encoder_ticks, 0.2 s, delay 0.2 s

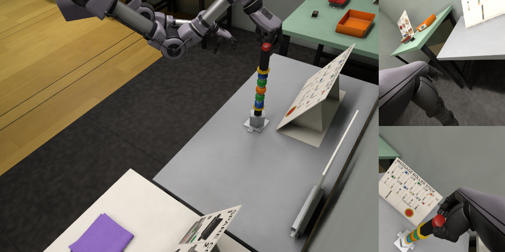R joints 39 1 90 -22 -98 30, 615 -345 1139, 1 0 -100, 77 -64 0, 29, tips 15 21 125, 22 64 126, 5 65 126, -12 43 56, -28 40 51. L joints 24 -10 52 -15 -40 10, 613 171 807, 0 0 -100, -100 0 0, 96, tips 15 12 123, 26 -105 124, 5 -106 125, -16 -106 122, -40 -102 103. Torso joints 568. Base. Camera 194 -1187 1705, 8 68 -73, 97 -21 -8
2494,2063,3071,1802,932,2392,29,15,21,125,22,64,126,5,65,126,-12,43,56,-28,40,51,2327,1932,2639,1872,1590,2159,96,15,12,123,26,-105,124,5,-106,125,-16,-106,122,-40,-102,103,568,0,0,2048

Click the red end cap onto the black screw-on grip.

2516,2069,3077,1807,905,2381,39,15,16,124,23,74,125,5,74,125,-12,42,58,-28,40,53,2327,1932,2638,1871,1591,2159,96,15,12,123,26,-105,124,5,-106,125,-16,-106,122,-40,-102,103,568,0,0,2048
